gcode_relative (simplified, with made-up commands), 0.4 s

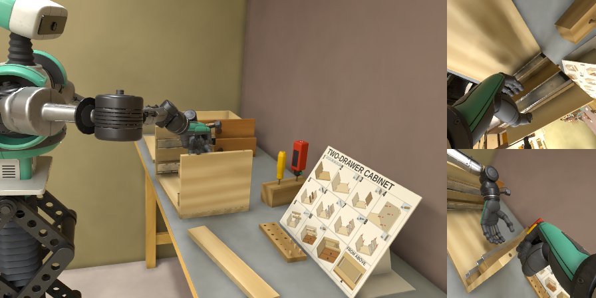R 514 -11 233, 28 19 -94, 78 53 34, 0, tips 21 44 80, 17 49 125, 6 43 74, -10 40 66, -22 39 59. L 578 69 164, 5 -100 -1, -3 -1 100, 56, tips 15 -11 124, 21 -83 125, 4 -82 125, -13 -83 122, -27 -85 109. Base. Camera 202 -1263 646, 29 91 -30, 96 -29 5

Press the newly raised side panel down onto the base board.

T1 G91 G1 X48.8 Y4.9 Z13.0
T2 G91 G1 X0.0 Y0.0 Z0.0 A0.0 B0.0 C0.0 S55.8
M100 (base) 0.3 0.1 0.0
